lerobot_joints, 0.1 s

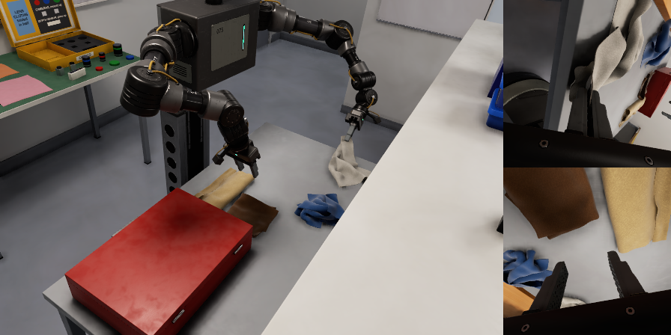R joints 98 55 -116 123 -50 -3 -114, 440 -264 151, 8 34 -94, -100 5 -7, 53. L joints 76 49 -118 72 -19 42 -45, 557 308 54, 7 -75 -65, 6 -65 76, 3. Torso joints 795. Base. Camera 1027 -1113 941, -45 66 -60, 80 60 7
{"right_j1.pos": 97.5, "right_j2.pos": 55.1, "right_j3.pos": -116.3, "right_j4.pos": 122.8, "right_j5.pos": -50.3, "right_j6.pos": -2.8, "right_j7.pos": -114.3, "right_grip.pos": 48, "left_j1.pos": 76.0, "left_j2.pos": 49.1, "left_j3.pos": -117.6, "left_j4.pos": 72.4, "left_j5.pos": -18.7, "left_j6.pos": 41.9, "left_j7.pos": -45.3, "left_grip.pos": 3, "t1.pos": 794.6, "forward.pos": 0.0, "left.pos": 0.0, "turn_left.pos": 0.0}

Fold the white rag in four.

{"right_j1.pos": 95.4, "right_j2.pos": 57.2, "right_j3.pos": -115.1, "right_j4.pos": 120.6, "right_j5.pos": -46.2, "right_j6.pos": 1.5, "right_j7.pos": -118.5, "right_grip.pos": 48, "left_j1.pos": 83.0, "left_j2.pos": 51.1, "left_j3.pos": -118.8, "left_j4.pos": 81.2, "left_j5.pos": -24.9, "left_j6.pos": 34.0, "left_j7.pos": -42.5, "left_grip.pos": 0, "t1.pos": 794.6, "forward.pos": 0.0, "left.pos": 0.0, "turn_left.pos": 0.0}
